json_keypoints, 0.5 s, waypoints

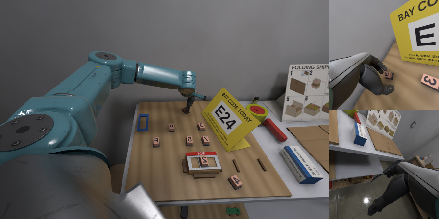R 487 -316 83, 0 0 -100, 100 0 0, 96, tips 15 -12 123, 21 106 124, 4 106 125. L 566 406 95, -2 3 -100, -86 -51 0, 47, tips 15 -16 124, 21 -78 125, 4 -78 125. Base. Head 49 41. Camera 109 64 554, 49 58 -65, 76 -65 0
{"right": {"points": [487.4, -315.9, 203.2, 429.4, -316.0, 83.2, 545.4, -316.0, 83.2], "thumb": [15.0, -12.0, 123.1], "index": [21.2, 105.6, 124.3], "middle": [4.0, 106.3, 125.3]}, "left": {"points": [568.5, 402.8, 214.6, 537.2, 389.0, 94.8, 595.0, 423.3, 94.6], "thumb": [14.7, -15.8, 124.1], "index": [20.7, -78.0, 125.4], "middle": [3.8, -78.0, 124.9]}, "base": [0.0, 0.0, 0.000], "head": [0.863, 0.710]}

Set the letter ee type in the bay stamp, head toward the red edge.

{"right": {"points": [487.5, -315.7, 203.1, 429.5, -315.7, 83.1, 545.5, -315.7, 83.1]}, "left": {"points": [595.5, 447.1, 202.2, 587.1, 413.8, 82.5, 603.8, 478.9, 82.0], "thumb": [14.7, -15.7, 124.1], "index": [20.6, -78.1, 125.4]}, "head": [0.862, 0.710]}
